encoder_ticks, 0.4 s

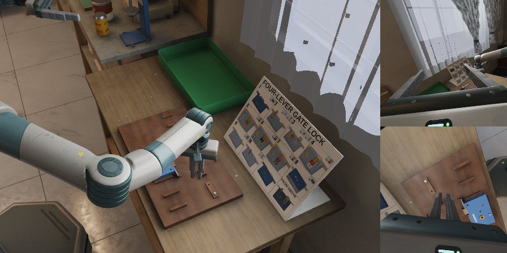R joints 57 75 -68 84 83 -80 -24, 530 -631 80, 0 1 -100, -53 85 1, 13. L joints 91 33 -79 135 21 -47 -111, 556 -101 512, 56 -83 -7, -83 -55 -12, 128. Torso joints 775. Base. Camera -51 -1135 1125, 51 47 -72, 67 -74 0
2701,2900,1278,3001,2997,1141,1769,13,3088,2425,1145,3579,2291,1508,788,128,775,0,0,2048

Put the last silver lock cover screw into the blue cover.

2749,2877,1242,2859,3015,1145,1259,13,3090,2425,1146,3578,2292,1509,788,128,774,0,0,2048
